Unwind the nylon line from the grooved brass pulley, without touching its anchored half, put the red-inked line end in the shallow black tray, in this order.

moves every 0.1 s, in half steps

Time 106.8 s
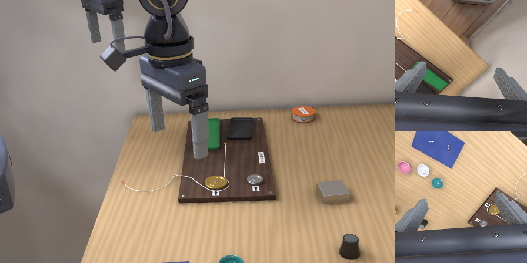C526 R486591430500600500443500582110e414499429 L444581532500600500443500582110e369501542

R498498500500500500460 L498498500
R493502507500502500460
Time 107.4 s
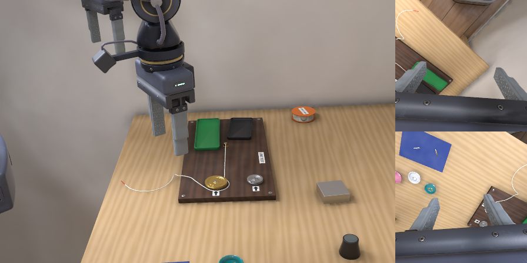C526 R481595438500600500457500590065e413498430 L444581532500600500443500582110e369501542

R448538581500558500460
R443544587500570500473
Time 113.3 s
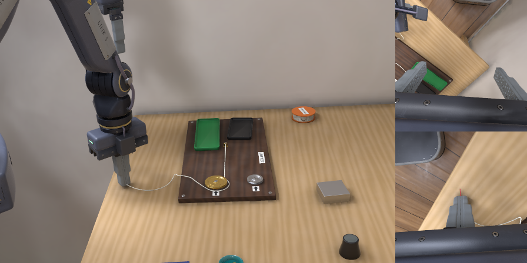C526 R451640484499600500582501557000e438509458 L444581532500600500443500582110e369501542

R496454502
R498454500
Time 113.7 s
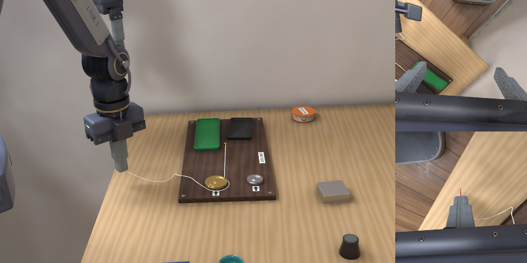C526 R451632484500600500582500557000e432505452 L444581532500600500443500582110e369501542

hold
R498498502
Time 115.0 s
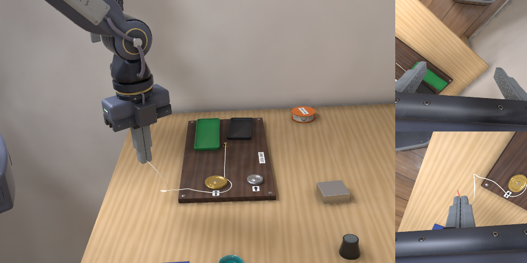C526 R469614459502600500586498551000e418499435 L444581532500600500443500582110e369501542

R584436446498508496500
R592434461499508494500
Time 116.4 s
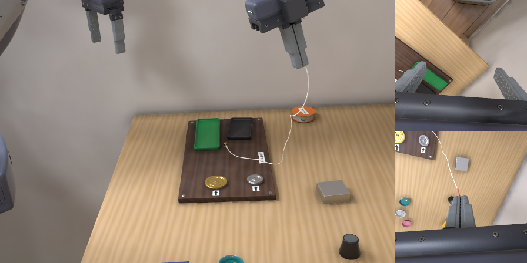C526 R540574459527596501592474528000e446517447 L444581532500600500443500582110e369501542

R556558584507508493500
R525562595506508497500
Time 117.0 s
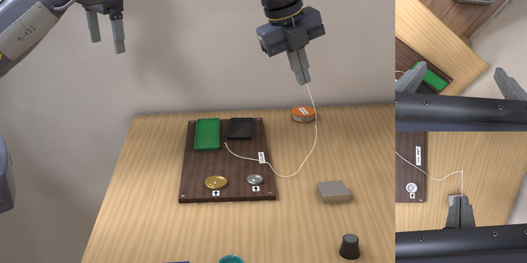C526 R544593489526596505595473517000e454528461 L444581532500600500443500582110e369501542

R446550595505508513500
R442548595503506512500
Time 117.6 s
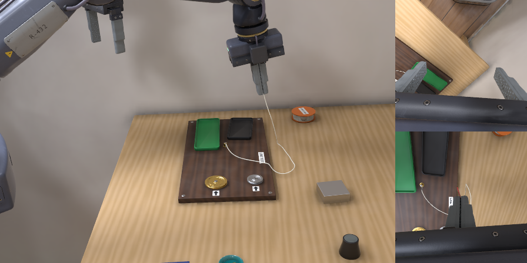C526 R527610519514599506599486510000e453532477 L444581532500600500443500582110e369501542

R447556585497504512500
R454560574497502510500e505550549
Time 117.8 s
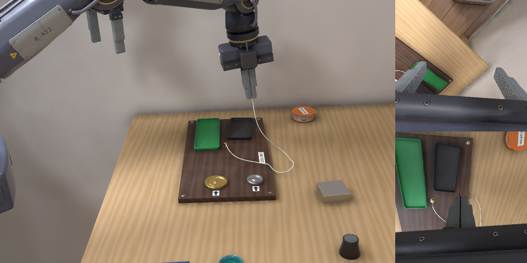C526 R522616528509599504599490508000e453536483 L444581532500600500443500582110e369501542

R462560561497500508500
R475550534495500510500
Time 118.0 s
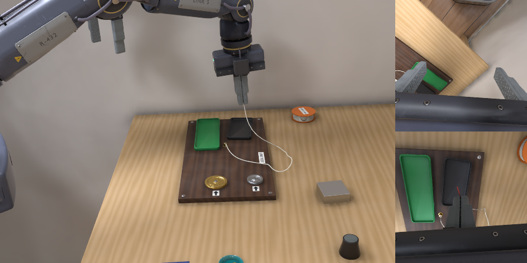C526 R518622535506600503599494508000e454541488 L444581532500600500443500582110e369501542

R485536513493500511500
R494518501495500508500
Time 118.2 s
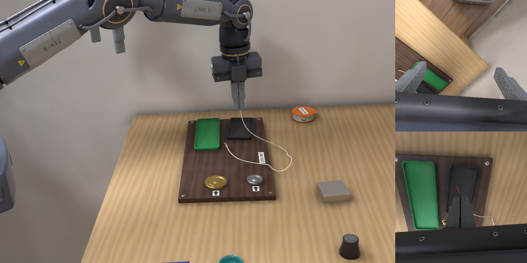C526 R516627537502600500600498508000e455547491 L444581532500600500443500582110e369501542

R496506500
hold
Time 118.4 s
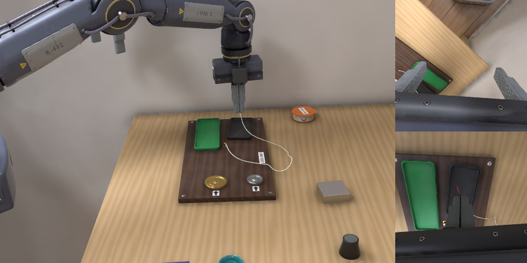C526 R516628537501600500600500508000e455548491 L444581532500600500443500582110e369501542

hold
hold
R498510502
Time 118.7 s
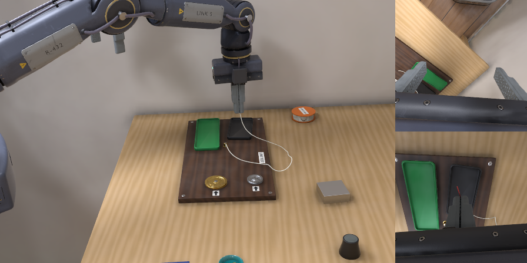C526 R516628537501600500600499508000e455548491 L444581532500600500443500582110e369501542

R500522504
R499534506
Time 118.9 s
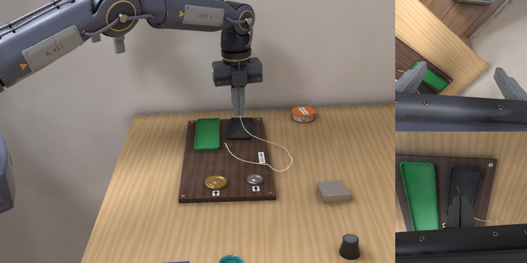C526 R516630537500600500600500508000e455550492 L444581532500600500443500582110e369501542

R499536506500500500500
R498532502
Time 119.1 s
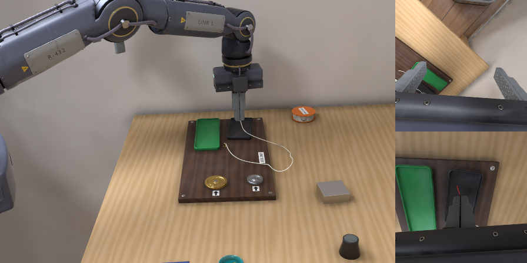C526 R516634538500600500600500508000e456553493 L444581532500600500443500582110e369501542

R500522500
R498510500
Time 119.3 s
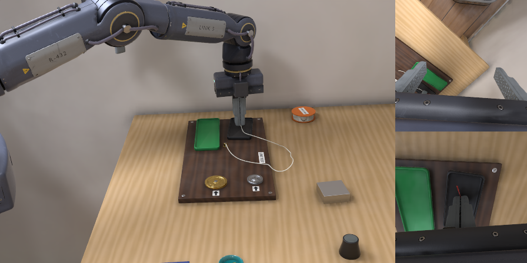C526 R517637538500600500600500508000e456555493 L444581532500600500443500582110e369501542

hold
hold
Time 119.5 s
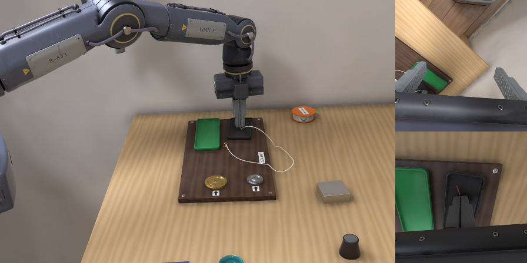C526 R517637538500600500600500508000e456555493 L444581532500600500443500582110e369501542

hold
hold
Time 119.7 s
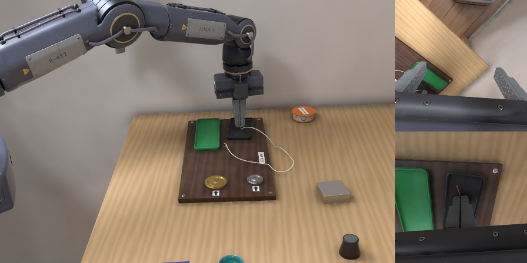C526 R517637538500600500600500508000e456555493 L444581532500600500443500582110e369501542

hold
hold
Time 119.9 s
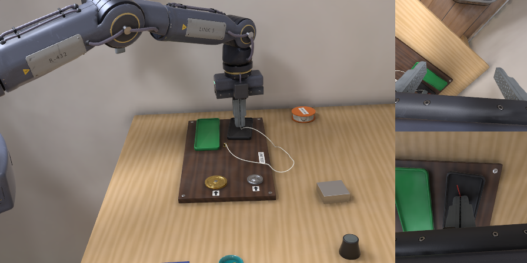C526 R517637538500600500600500508000e456555493 L444581532500600500443500582110e369501542

R498498500500500500517
hold
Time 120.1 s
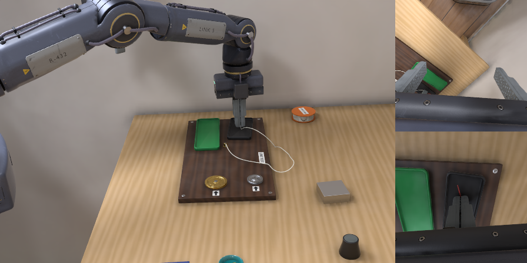C526 R517637538500600500600500508000e456555493 L444581532500600500443500582110e369501542

hold
hold
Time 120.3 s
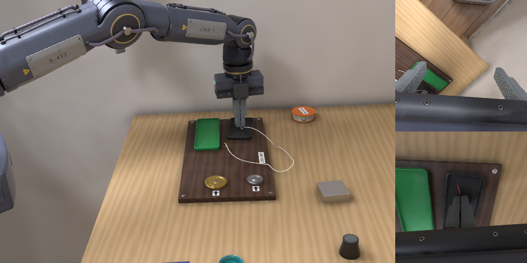C526 R517637538500600500600500508006e456556493 L444581532500600500443500582110e369501542

hold
hold
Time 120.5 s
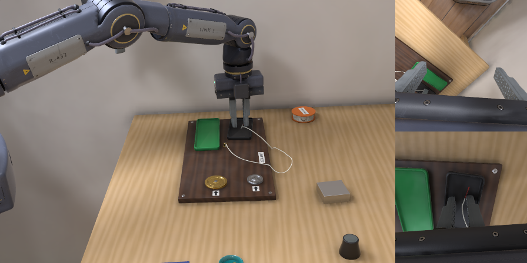C526 R517637538500600500600500508018e456556493 L444581532500600500443500582110e369501542

R496492500
R496482500
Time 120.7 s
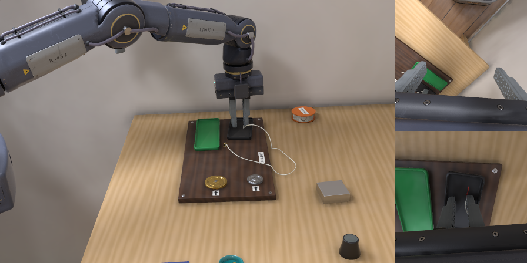C526 R517637538500600500600500508018e456555493 L444581532500600500443500582110e369501542

R496464498
R496448498
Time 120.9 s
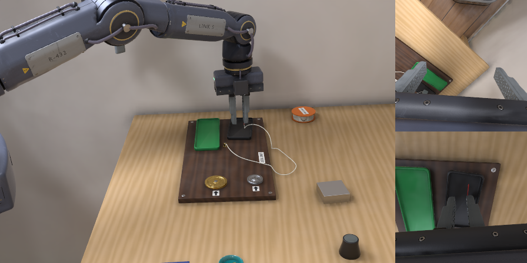C526 R517634538500600500600500508018e456553493 L444581532500600500443500582110e369501542

R492436497500500500540
R487428493500500500540
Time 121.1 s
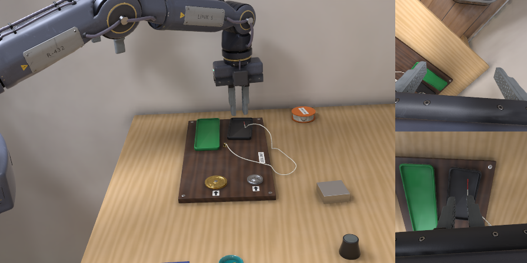C526 R516628538500600500600500508018e455549492 L444581532500600500443500582110e369501542

R479430488500500500540
R474438483500500500540
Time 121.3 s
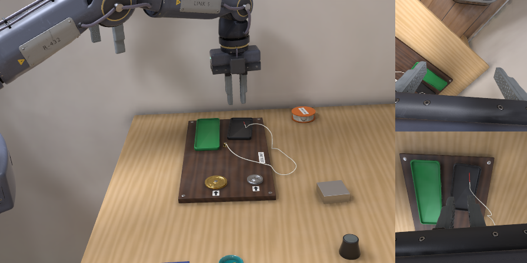C526 R514620536500600500600500508027e453543490 L444581532500600500443500582110e369501542

R473452485500500500540
R479464488500500500540
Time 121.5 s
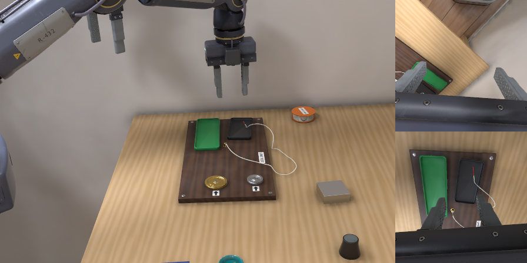C526 R512615535500600500600500508056e451537488 L444581532500600500443500582110e369501542

R485478492500500500540
R492490495498500500540
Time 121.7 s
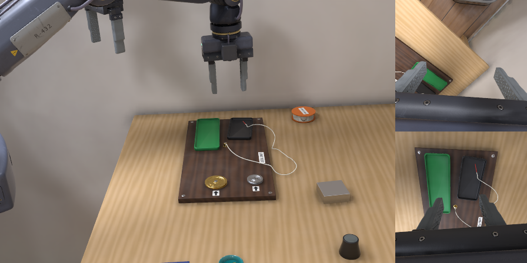C526 R510613534500600500600499508063e450534487 L444581532500600500443500582110e369501542

R496496500498500500540
R498500500500500500533
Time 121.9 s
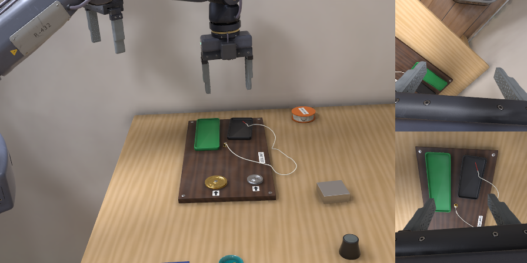C526 R510612534501600499600499508092e450534487 L444581532500600500443500582110e369501542

hold
hold
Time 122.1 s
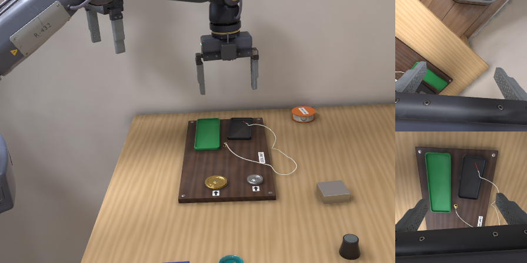C526 R510612534501600500600499508110e450534487 L444581532500600500443500582110e369501542

R496498500
hold
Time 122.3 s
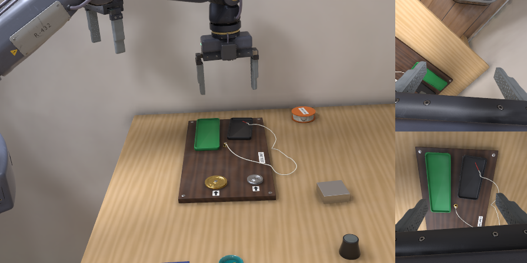C526 R510612534500600500600500508110e450534487 L444581532500600500443500582110e369501542

hold
hold
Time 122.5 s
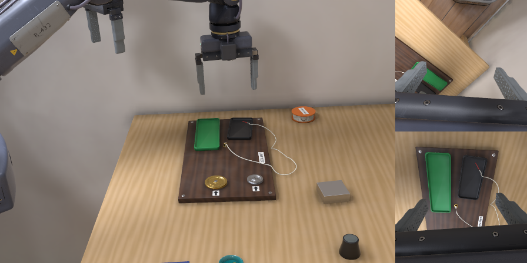C526 R510612534501600500600499508110e450533487 L444581532500600500443500582110e369501542

hold
hold
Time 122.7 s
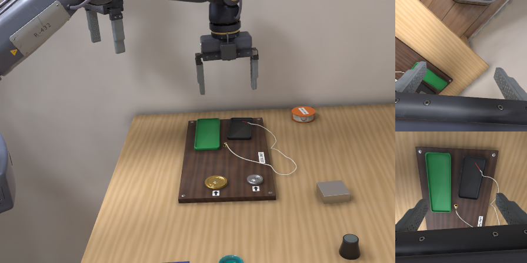C526 R510612534501600500600500508110e450533487 L444581532500600500443500582110e369501542

hold
hold
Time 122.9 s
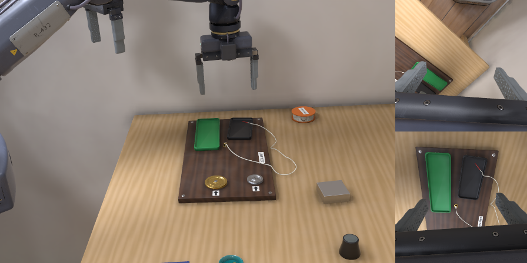C526 R510612534501600500600500508110e450533487 L444581532500600500443500582110e369501542

hold
hold
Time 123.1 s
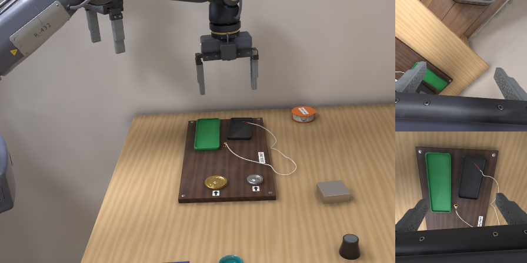C526 R510612534501600500600500508110e450534487 L444581532500600500443500582110e369501542

hold
hold
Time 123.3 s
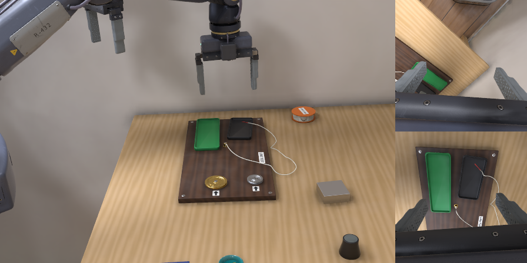C526 R510612534500600500600500508110e450534487 L444581532500600500443500582110e369501542

hold
hold
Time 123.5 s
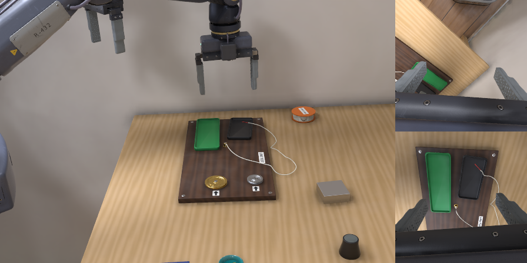C526 R510612534500600500600500508110e450534487 L444581532500600500443500582110e369501542

hold
hold
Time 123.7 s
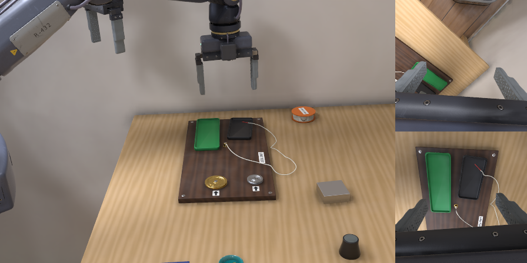C526 R510612534500600500600500508110e450534487 L444581532500600500443500582110e369501542

hold
hold
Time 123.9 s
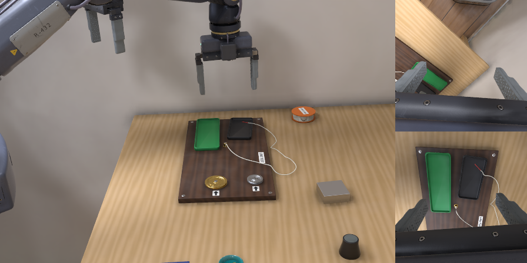C526 R510612534500600500600500508110e450534487 L444581532500600500443500582110e369501542

hold
hold
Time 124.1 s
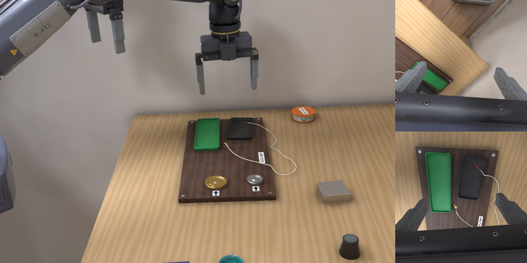C526 R510612534500600500600500508110e450534487 L444581532500600500443500582110e369501542

hold
hold
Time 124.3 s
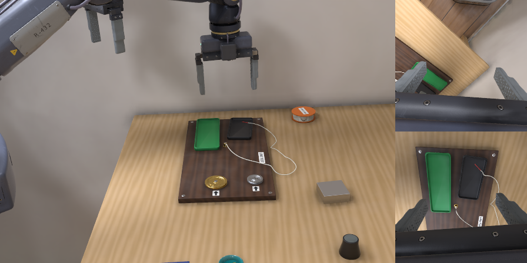C526 R510612534500600500600500508110e450534487 L444581532500600500443500582110e369501542

hold
hold
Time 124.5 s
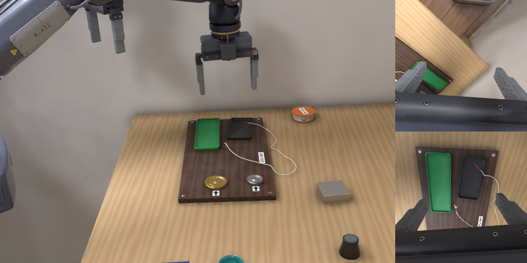C526 R510612534500600500600500508110e450534487 L444581532500600500443500582110e369501542

hold
hold
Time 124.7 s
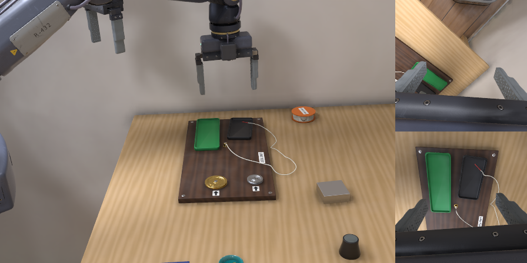C526 R510612534500600500600500508110e450534487 L444581532500600500443500582110e369501542

hold
hold
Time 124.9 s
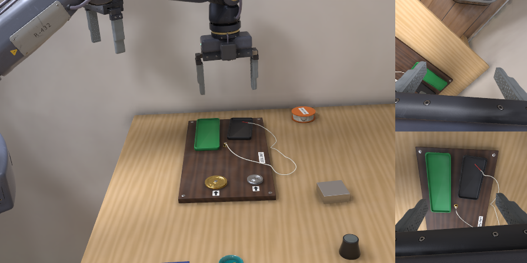C526 R510612534501600500600500508110e450534487 L444581532500600500443500582110e369501542

done
